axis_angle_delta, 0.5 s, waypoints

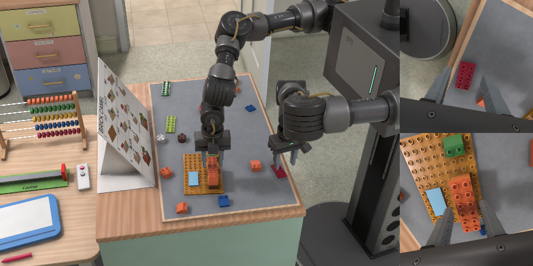R 587 -49 891, 0 0 -100, -96 29 0, 42. L 361 22 873, 0 0 -100, 100 -2 0, 48. Base. Camera 1001 1051 2035, -24 -72 -65, -94 34 -2

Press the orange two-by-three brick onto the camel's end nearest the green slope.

right position: -3.4 -11.7 -1.1; rotation: 0.08 0.04 -1.00 3.8; gripper: 4.8
left position: 0.3 -2.8 -0.9; rotation: 0.33 -0.94 0.06 0.1
base: 0.0 0.0 0.0
